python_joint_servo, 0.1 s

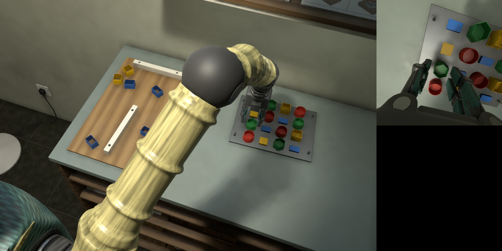R joints 139 19 -10 91 -10 -45 -15, 776 -486 68, 1 1 -100, 2 -100 -1, 46. Torso joints 602. Base. Camera -14 -488 1091, 54 17 -82, 31 -95 1
arm.servo_j([2.421, 0.334, -0.177, 1.592, -0.170, -0.778, -0.254])
arm.gripper.move(0.046)
torso.move(0.602)
base.move(0.000, 0.000, 0.000)

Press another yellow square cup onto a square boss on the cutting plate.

arm.servo_j([2.432, 0.294, -0.165, 1.601, -0.145, -0.790, -0.206])
